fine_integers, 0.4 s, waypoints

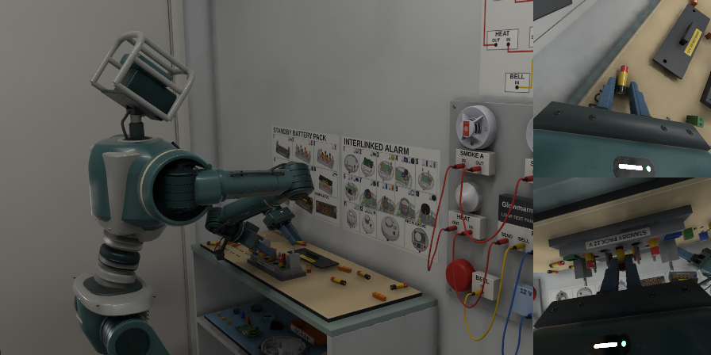R 412 6 72, 80 1 -60, -1 100 0, 13. L 622 184 28, 29 -65 -71, -92 -40 0, 25. Base. Camera -473 -1561 646, 48 85 -19, 87 -50 -3
41250,617,7232,-135,22117,28,1264,62168,18417,2755,21511,-14041,8942,2466,0,0,0

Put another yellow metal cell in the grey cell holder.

41318,618,5877,-134,22119,24,0,62177,18413,2638,21529,-14054,8930,2463,-19,-12,0
